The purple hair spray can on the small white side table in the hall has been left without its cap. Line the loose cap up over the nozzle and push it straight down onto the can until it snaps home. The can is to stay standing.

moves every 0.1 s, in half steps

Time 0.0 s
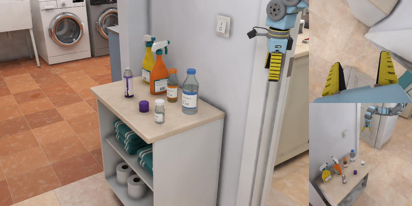C526 R598598511498600503520497598092e630543462

R500500500500500500482
R489504497502496499500
R474510489504488498500
R455516483507480496500
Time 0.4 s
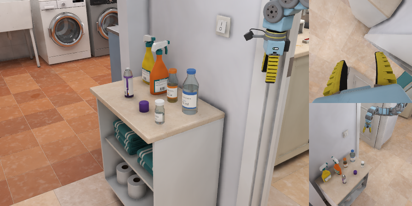C526 R594599509499600505514495599074e629544462

R441520479512472493500
R429522472513462491500
R420526468516454487500
R414526466517448484500e443530478
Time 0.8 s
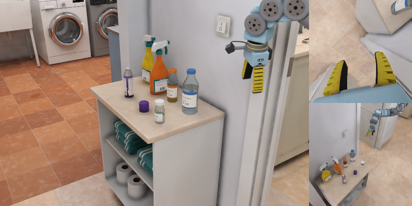C526 R578605503504598517482484597074e621549458

R414524466518446482500
R415522468518444479500e435526475
R416524465516444476500e431524475
R414522466516444474500e423528475
